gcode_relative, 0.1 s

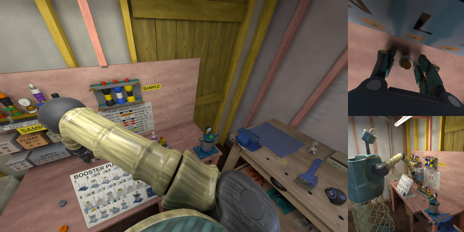R 937 -69 34, 26 -13 -96, -44 -90 1, 56. Base. Head -49 35. Camera 108 -67 822, 53 -62 -58, -76 -65 0

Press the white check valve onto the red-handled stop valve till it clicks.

G91 G1 X0.1 Y0.0 Z-0.3 A0.0 B0.0 C0.0 S15.7
